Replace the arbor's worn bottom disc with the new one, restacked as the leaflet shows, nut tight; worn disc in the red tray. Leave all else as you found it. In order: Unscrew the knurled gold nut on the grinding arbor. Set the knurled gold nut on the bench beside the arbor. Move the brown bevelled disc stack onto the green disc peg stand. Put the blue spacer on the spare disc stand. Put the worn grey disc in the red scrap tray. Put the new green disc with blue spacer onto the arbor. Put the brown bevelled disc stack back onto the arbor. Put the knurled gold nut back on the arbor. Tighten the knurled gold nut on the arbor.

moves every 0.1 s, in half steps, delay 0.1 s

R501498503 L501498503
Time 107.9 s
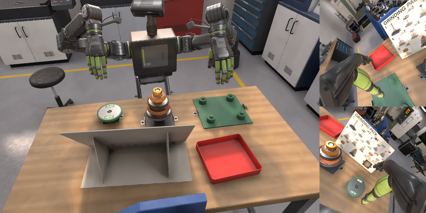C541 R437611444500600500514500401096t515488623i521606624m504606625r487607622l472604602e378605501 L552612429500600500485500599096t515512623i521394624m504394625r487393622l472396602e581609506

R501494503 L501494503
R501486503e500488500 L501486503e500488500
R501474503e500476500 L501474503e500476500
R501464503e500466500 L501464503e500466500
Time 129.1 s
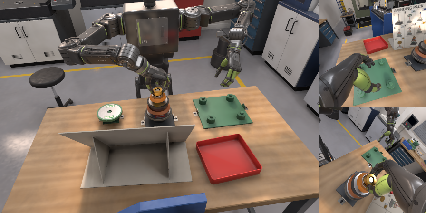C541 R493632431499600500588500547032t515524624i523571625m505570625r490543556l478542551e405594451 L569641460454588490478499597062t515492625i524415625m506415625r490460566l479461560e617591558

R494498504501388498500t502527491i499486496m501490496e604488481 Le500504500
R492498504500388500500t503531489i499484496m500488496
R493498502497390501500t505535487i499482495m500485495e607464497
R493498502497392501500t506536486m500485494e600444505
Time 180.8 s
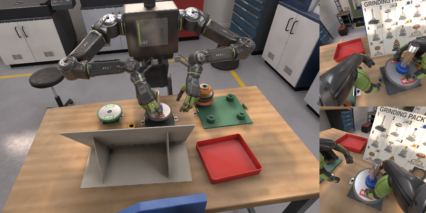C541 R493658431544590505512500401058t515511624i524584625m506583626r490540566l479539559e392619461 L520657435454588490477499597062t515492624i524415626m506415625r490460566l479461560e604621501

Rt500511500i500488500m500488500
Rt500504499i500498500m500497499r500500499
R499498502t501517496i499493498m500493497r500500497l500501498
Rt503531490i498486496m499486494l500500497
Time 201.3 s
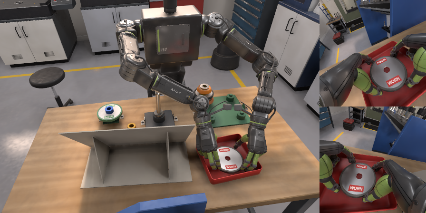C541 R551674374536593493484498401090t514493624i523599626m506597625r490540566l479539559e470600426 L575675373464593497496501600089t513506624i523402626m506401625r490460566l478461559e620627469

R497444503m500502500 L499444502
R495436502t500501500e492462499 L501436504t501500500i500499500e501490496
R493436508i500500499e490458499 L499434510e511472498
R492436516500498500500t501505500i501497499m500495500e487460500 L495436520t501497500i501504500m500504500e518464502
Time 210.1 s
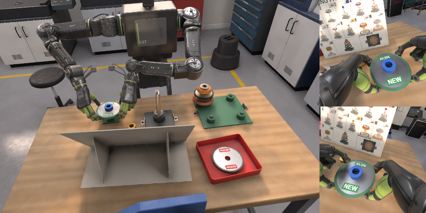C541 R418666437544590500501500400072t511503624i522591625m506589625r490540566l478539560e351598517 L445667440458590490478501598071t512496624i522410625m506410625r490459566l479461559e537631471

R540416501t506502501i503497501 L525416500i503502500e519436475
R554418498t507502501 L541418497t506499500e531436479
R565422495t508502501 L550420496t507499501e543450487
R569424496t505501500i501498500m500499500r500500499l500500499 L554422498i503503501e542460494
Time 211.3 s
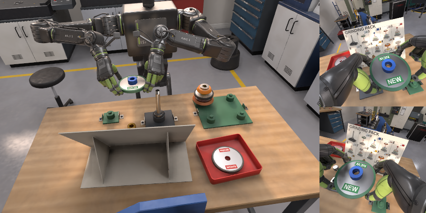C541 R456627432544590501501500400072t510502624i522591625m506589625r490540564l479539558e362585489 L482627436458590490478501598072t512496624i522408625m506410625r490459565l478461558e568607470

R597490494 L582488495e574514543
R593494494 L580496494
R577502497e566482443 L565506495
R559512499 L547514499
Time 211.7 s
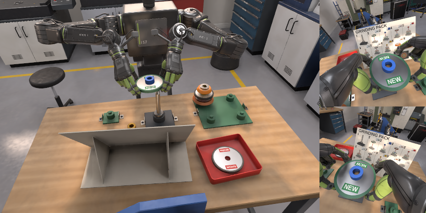C541 R474626430544590501501500400073t510502624i522591625m506589625r490540564l479539558e376580473 L501626434458590490478500597072t511496624i522408625m506410625r490459564l478460558e584609479

R538522500 L527522501
R520526503 L509524503
R509514503 L499516504
hold
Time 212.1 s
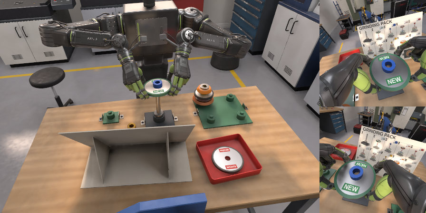C541 R481631430544590501501500400073t510502624i522591625m506589625r490540564l479539558e383581466 L507631433458590490478500598072t511496624i522408625m506410625r490459564l478460558e591611485

R505496504
hold
hold
hold
R505498504501498503500 L492500504503502503500
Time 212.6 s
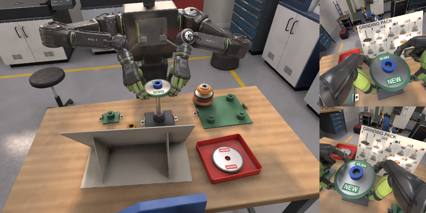C541 R480632430544590501501500400073t510502624i522591625m506589625r490540564l479539558e383581466 L507632433458590490478500598072t511496624i522408625m506410625r490459564l478460558e591612485

R503500503505498504500 L492504504504502506500
R506504502 L493508502
R506508502502500501500 L495510502
R505510504 L494512504
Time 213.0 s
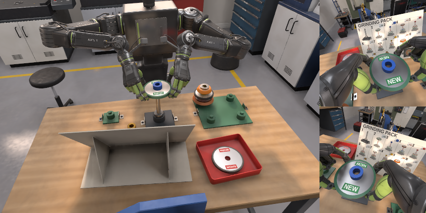C541 R480633429542591503501503400073t510502624i522591625m506589625r490540564l479539558e384581466 L506634433456589492478498598072t511496624i522408625m506410625r490459564l478460558e592613486

R505508504 L494512506
R505504504 L494506504
hold
hold
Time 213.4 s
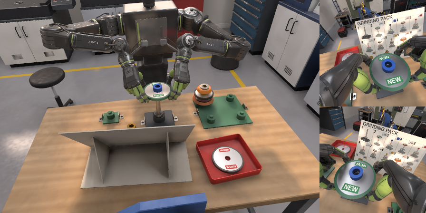C541 R480635429542591503501503400073t510502624i522591625m506589625r490540564l479539558e384582465 L506636433456589492478498598072t511496624i522408625m506410625r490459564l478460558e592615486

L494496504
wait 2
R505508504 L494508504
R505522504 L494522504
R505528504 L494530504
R507530505e509512493 L495530502
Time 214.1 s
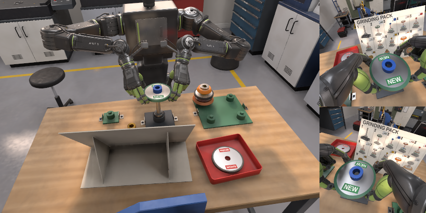C541 R480638429541591503501503400073t510502624i522591625m506589625r490540564l479539558e384584465 L506639433456589492478498598072t511496624i522408625m506410625r490459564l478460558e592616487

R507540505 L494540504
R505554504 L496554505
R505566504 L494566504
R505570504 L495572502e499532516
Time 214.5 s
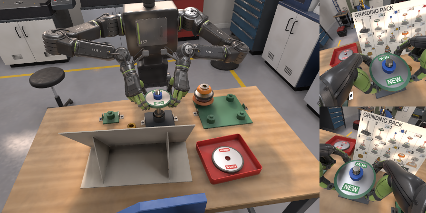C541 R480648429541591503501503400073t510502624i522591625m506589625r490540564l479539558e385589464 L506649433456589492478498598073t511497624i522408625m506410625r490459564l478460558e592621490

R503562503 L495562502
R504550506 L496550505499500502500
R504536506e506520496 L494536504
R502526505t505502501e508514496 L497526503t504499500
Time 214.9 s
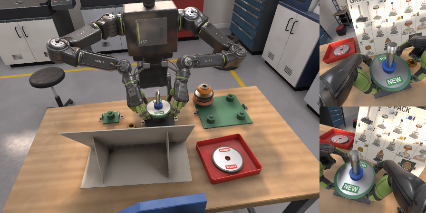C541 R480662429542591503501503400073t510502624i522591625m506589625r490540564l479539558e386598463 L506663433456589492478498598073t511497624i522408625m506410625r490459564l478460558e592628493

R493514502498498499500t505501501i501499500m500501500e497508503 L509510505498502499500
R480506502497498497500t504500501i501500500m500503500r500500501l500500501 L521500507496502499500t504501500i501500500m500498500r500500501l501500501
R473498499495500496500t503499500i501501500m500504500r500500502 L529494508496500499500t502502501
R472498501 L530498506497500497500m500498500
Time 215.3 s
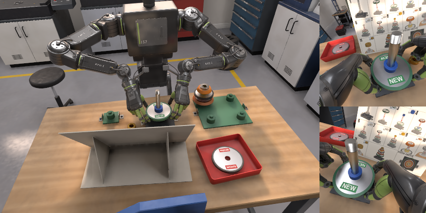C541 R478666429542590502502502400073t514502625i523591625m506590625r490540565l479539559e384600464 L508666433456589492479499598072t515496624i523409625m506410625r490460565l479461558e594629496

R481498500498500499500i500501500 L520498503t500501500i500499500r500500501
L508498503
hold
hold
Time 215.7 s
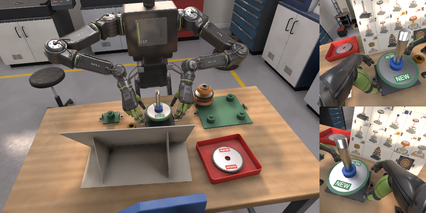C541 R474666429544590501502500400076t515501624i524592625m506592625r490540566l479539559e380600467 L513666434457590490479500598075t515498624i523408625m506408625r490460566l479461559e597628499

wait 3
R499498502 L499498502
hold
hold
R499476502t500506500i500495500m500495500 L499476502t500494500i500505500m500505500
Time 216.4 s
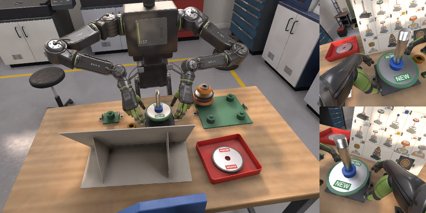C541 R474666429543590501502500400076t515501624i524592625m506592625r490540566l479539559e380600467 L513666434457590490479500598076t515498624i523408625m506408625r490460566l479461559e596628498

R499452504499500497500 L499452504499498502500
R499424504t500506500i500495500m500495500e489456507 L499426504t500494500i500505500m500505500e504464482
R499406502501502496500t500502500i500499500m500499500e490444509 L499408502t500498500i500501500m500501500
R501396503t500502500i500499500m500499500r500500499l500500499e490442511 L497396501499500502500t500499500i500501500m500501500r500500499
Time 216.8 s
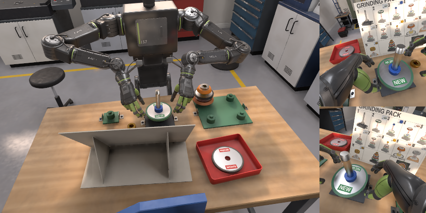C541 R474654429545589500501500400065t515507624i524587625m506587625r490540566l479539559e379595468 L512655434456589490478501598064t515493624i523413625m506413625r490460566l479461559e597624497

R501394503501500498500l500499500e491446514 L499394502501500503500t500499500
R507392505501500498500m500499500l500500499e496446511 L505394504501500503500
R517400512501500496500t500502500l500500501e507450505 L515402512501500503500i500501500m500501500r500500501
R548434527t499500500i500499500m500499500r500500501e534460480 L546434527
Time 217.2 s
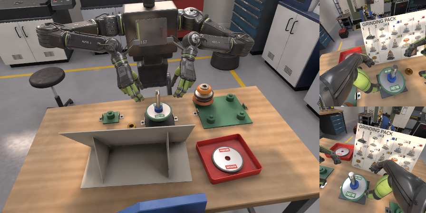C541 R475631430547588501501500400063t515508624i524587625m506587625r490540565l479539559e377583471 L513632434455589490478500597063t515492624i523413625m506414625r490460565l479461559e597613492

R579468542m500499500e566468457 L579468542499500502500
R597492551t500499500e589476446 L597492551
R599500551e599480447 L600500554
R596508552e604488451 L596508552500500500500
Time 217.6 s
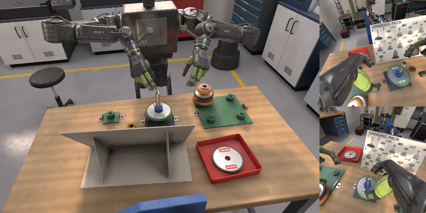C541 R491625438547588501501501400062t515508624i524586625m506586625r490540566l479539560e389576464 L529626443454588489477500597062t515492624i523414625m506414625r490460566l479461559e608607506

R590516550e610496458 L590516550
R587526549e612504465 L586526551
R585532549e613510474 L585530549
R583538548 L585538549
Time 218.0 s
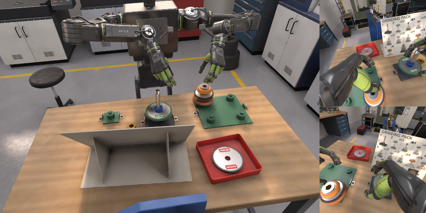C541 R512630449547588501501501400063t515508624i524586625m506586625r490540566l479539560e413574454 L549631454454588489477500597062t515492624i523414625m506414625r490460566l479461559e618600535

R580546545 L582546545
R573552540 L573552540
R562562534e589542499 L560560534
R539572522e563546501 L535572521
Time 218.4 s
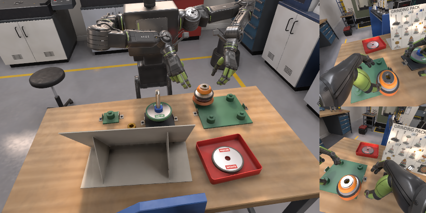C541 R529641458547588501501501400063t515508624i524586625m506586625r490540566l479539560e436580451 L567642463454588490477500597062t515492624i523414625m506414625r490460566l479461559e616589559

R518582510e533566497 L511582510
R505580504 L495580502
R501574503e500600500 L491572501
R501564503e501592504 L491564501
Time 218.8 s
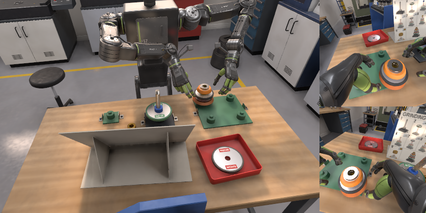C541 R534658460547588501501501400063t515508624i524586625m506586625r490540566l479539560e445593451 L570659465454588490478500597062t515492624i523414625m506414625r490460566l479461559e616588559

R501554503e499576508 L490554503
R505542504498500499500e501558509 L493544502
R503540503e503548510 L493538502
R501524503e502524505 L495522502
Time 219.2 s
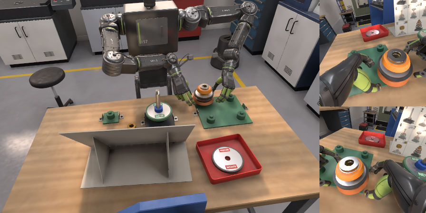C541 R535670460547588501501501400063t515508624i524586625m506586625r490540566l479539560e444610452 L568671465454588490478500597062t515492624i523414625m506414625r490460566l479461559e617593554

Re502504501
L497498501
hold
hold
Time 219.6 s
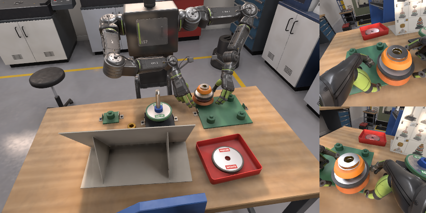C541 R535672460547588501501500400063t515508624i524586625m506586625r490540566l479539560e445613453 L568673465454588490477500597062t515492624i523414625m506414625r490460566l479461559e617595552

L497498501
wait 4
R496498501 L496498501
hold
R496498501
hold
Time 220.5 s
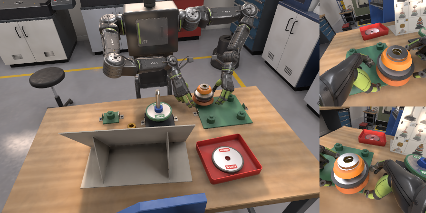C541 R535672460547588501501500400063t515508624i524586625m506586625r490540566l479539560e444613453 L568673464454588490477500597062t515492624i523414625m506414625r490460566l479461559e617595552

hold
R509500503 L485498501
R521502505e518518508 L473500497
R525500507e519526511 L470500496
